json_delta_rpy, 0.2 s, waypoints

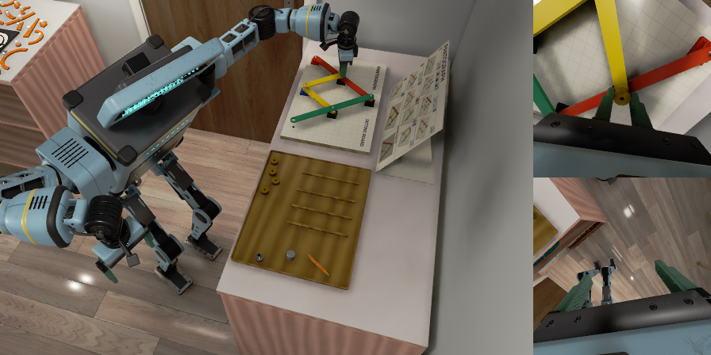R 394 -338 236, 0 0 -100, 0 -100 0, 110. L 344 730 74, 0 0 -100, -60 80 0, 27. Base. Camera 994 -493 1239, -39 45 -80, 78 62 -4

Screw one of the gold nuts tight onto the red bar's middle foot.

{"left": {"position": {"x": 0.2, "y": -0.1, "z": 0.1}, "rotation": {"roll": 0.0, "pitch": 0.0, "yaw": 3.5}, "grip": 0.39}, "base": {"forward": 0.1, "left": 0.0, "turn_left": 0.0}}
